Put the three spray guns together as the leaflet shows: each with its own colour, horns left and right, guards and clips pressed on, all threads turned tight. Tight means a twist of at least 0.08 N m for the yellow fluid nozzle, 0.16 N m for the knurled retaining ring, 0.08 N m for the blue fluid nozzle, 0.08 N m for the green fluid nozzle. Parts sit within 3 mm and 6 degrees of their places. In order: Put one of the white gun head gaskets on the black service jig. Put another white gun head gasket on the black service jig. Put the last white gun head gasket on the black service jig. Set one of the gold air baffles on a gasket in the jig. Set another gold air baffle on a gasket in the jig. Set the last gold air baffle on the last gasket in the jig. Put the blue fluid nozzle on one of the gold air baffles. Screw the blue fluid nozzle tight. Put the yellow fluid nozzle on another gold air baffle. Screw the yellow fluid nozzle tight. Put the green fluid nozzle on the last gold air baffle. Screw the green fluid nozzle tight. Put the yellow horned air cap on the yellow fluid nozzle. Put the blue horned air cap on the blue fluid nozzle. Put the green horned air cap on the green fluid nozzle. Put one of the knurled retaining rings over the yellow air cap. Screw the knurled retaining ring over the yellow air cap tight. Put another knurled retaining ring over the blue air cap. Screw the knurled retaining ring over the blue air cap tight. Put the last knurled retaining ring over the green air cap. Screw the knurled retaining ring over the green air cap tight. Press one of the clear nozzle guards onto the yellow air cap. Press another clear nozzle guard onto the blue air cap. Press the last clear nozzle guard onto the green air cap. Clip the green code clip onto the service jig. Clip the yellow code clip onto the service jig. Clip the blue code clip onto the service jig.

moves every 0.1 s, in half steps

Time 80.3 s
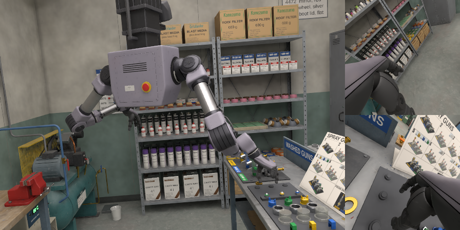C508 R606635577498600501596502472049t514505626i525593627m505544572r489540564l473538557e544563515 L430579708500600500457500410096t515512623i526395624m505394625r484394622l460398603e362553632

Rt501484498
Rt500493498r500500501
hold
R500500503503500500500t500505501i500497501
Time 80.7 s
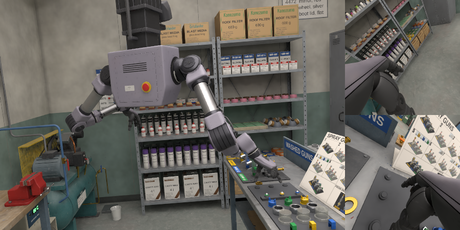C508 R606635577498600501596502472071t515489623i526605625m505544574r489540566l473538559e544563515 L430579708500600500457500410096t515512623i526395624m505394625r484394622l460398603e362554632

R498502507507498499500t500509501i499494501
R497502512514496499500t500512501i499491501
R495504517519494498500t500511500i499490500
R496504521520494497500t500511500i499490500
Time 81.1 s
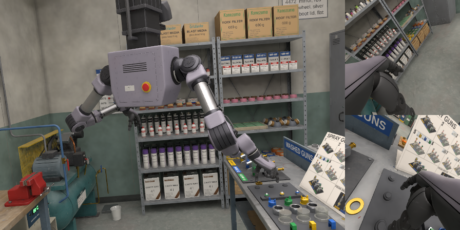C508 R605636580498599510597504475053t515501625i525595626m505544574r489540566l473538559e543562513 L430579708500600500457500410096t515512623i526395624m505394625r484394622l460398603e362553632

R496506524523494497500t500511500i499490500
R494506525526494497500t500511500i499490500
R493506523527492499500t500505500i499490500
R494506525527492499500t500503500i499491500
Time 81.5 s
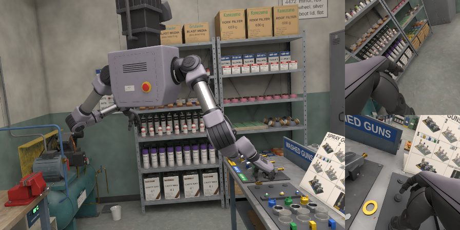C508 R604637586499596528598507481035t515513625i524582626m505544574r489540566l473538559e542561510 L430579708500600500457500410096t515512623i526395624m505394625r484394622l460398603e362553632

R495508527526494497500t500502500i500496500
R494506525525494496500t500501500i500497500
R494506522523494497500t500502500
R498506520522494498500t500501500i500496500
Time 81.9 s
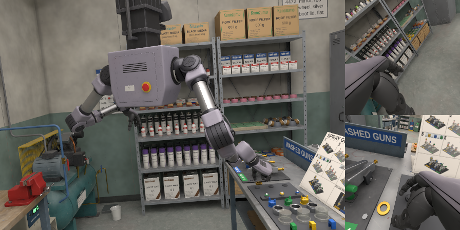C508 R603638592499589545599508487031t515515625i523577626m505544574r489540566l473538559e540561510 L430579708500600500457500410096t515512623i526395624m505394625r484394622l460398603e362554632

R498504520519494498500t500506499i499492498m500500498r500500499l500500499
R497504515514496499500t499501500i500500499m500500501r500500501l500500501
Ri500503500m500500501r500500501l500500501
R500500500503500500500m500500501l500500501
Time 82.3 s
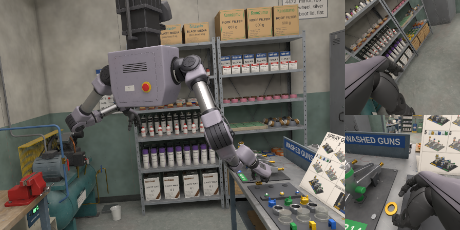C508 R602639596498584554599508490027t515517624i523574625m505544574r489540566l473538560e539561510 L430579708500600500457500410096t515512623i526395624m505394625r484394622l460398603e362554632

hold
Rr500500499
R501502502500500497500
R501508507501498494500
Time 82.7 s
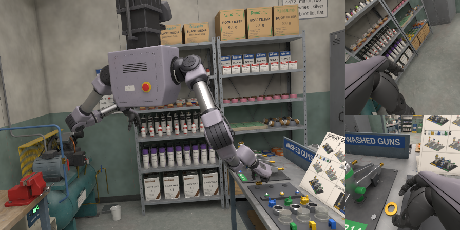C508 R602639595499584555599508490029t515516625i523576626m505544574r489540566l473538560e539561510 L430579708500600500457500410096t515512623i526395624m505394625r484394622l460398603e362554632

R500516513501496494500
R498524517
R499524518499500498500
R500520516
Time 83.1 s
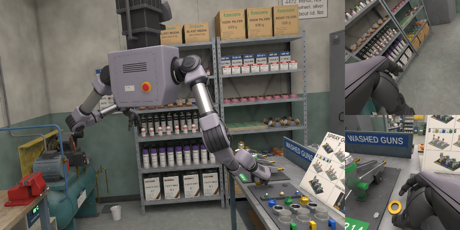C508 R602643599500584554600505492029t515516625i523576626m505544574r489540566l473538560e537565515 L430579708500600500457500410096t515512623i526395624m505394625r484394622l460398603e362554632

R500518513
R501514507
R501508504
hold
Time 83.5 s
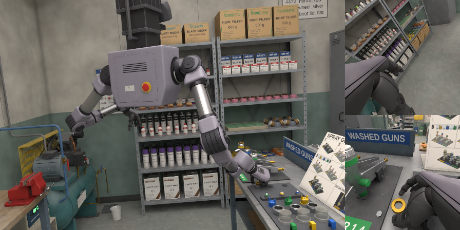C508 R602646601500584554600505492029t515516625i523576626m505544574r489540566l473538560e536568518 L430579708500600500457500410096t515512623i526395624m505394625r484394622l460398603e362554632

R500502500
Rt500501500
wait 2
R500504500
R500506500
R500500500
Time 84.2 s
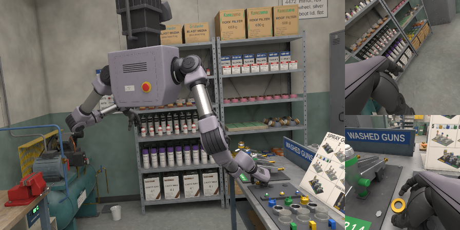C508 R602646601500584554600505492029t516516625i523576626m505544574r489540566l473538560e536568518 L430579708500600500457500410096t515512623i526395624m505394625r484394622l460398603e362553632

hold
R500500503t499501499
hold
hold
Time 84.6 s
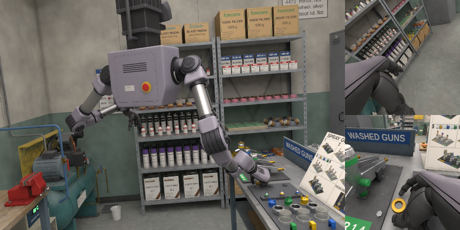C508 R602646601500584554600505492028t515517624i523576626m505544574r489540566l473538560e536568518 L430579708500600500457500410096t515512623i526395624m505394625r484394622l460398603e362554632

hold
R502502499501500507500
R503504500500500513500t500500501
hold
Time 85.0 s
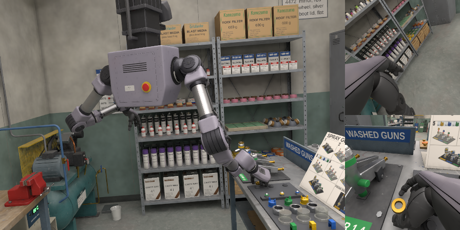C508 R603646601496584554599510492027t515517624i523575625m505544574r489540566l473538560e537568518 L430579708500600500457500410096t515512623i526395624m505394625r484394622l460398603e362553632

hold
R497504500
Ri500502501
Rt500502500i500500501
Rt500506500i499496501
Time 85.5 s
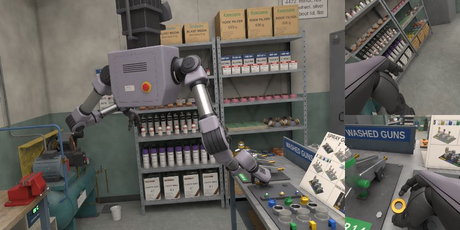C508 R603646601496584554599510492027t515517625i523575626m505544574r489540566l473538560e537567518 L430579708500600500457500410096t515512623i526395624m505394625r484394622l460398603e362554632

Ri499495500
Rt500505500i499493500
Rt500505500i499492500
Rt500505500
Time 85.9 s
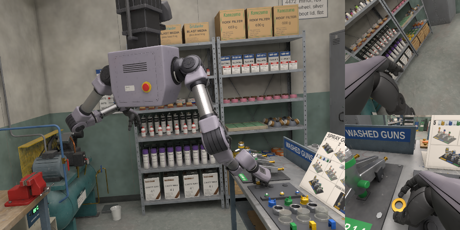C508 R603646601496584554599510492019t515523625i523570626m505544574r489540566l473538560e537568518 L430579708500600500457500410096t515512623i526395624m505394625r484394622l460398603e362554632

Rt500505499i499492499
Ri499493498l500500499
Rt501510497i499487496m500500498r500500498l500500498
Rt502516496i499481494m500500497r500500497l500500497
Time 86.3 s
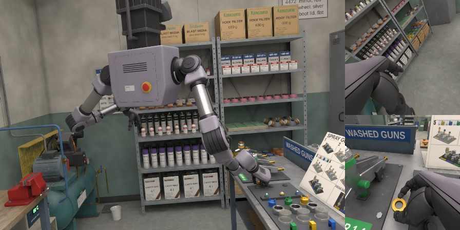C508 R603646601496584554599510492016t514525624i522567626m505544574r489540565l473538559e537568518 L430579708500600500457500410096t515512623i526395624m505394625r484394622l460398603e362554632

Rt502518495i498481494m500500497r500500497
R497502500m500500497r500500497l500500497
R497498500m500500497r500500497
R497490500m500500497r500500497l500500498
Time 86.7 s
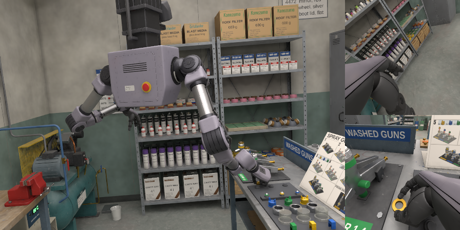C508 R602646601496584554599511492013t514527624i522565626m505544570r489540561l473538556e537567518 L430579708500600500457500410096t515512623i526395624m505394625r484394622l460398603e362554632

R498484497498500501500t503514497i499485495m500500497r500500497l500500498
R498482497492498499500t502510498m500500497r500501497l500501498
R500480497483496495500t502505499i500495498m500500497l500501498
R499478496475496494500t501503499i500496499m500500497r500501498l500501498
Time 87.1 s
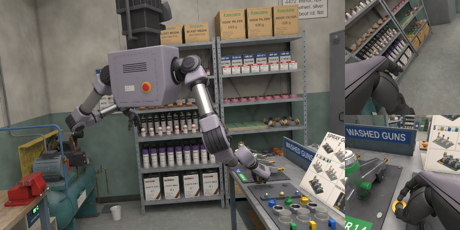C508 R602642600496587549599509492007t514530624i522560624m505544566r488541558l473538553e537566517 L430579708500600500457500410096t515512623i526395624m505394625r484394622l460398603e362553632

R498476491468496492500r500501499
R496478488467496493500t501504499m500501498r500501499l500501499
R494480487467496493500t501503499r500501499
R495484484467494493500t501505499i500495498l500501499
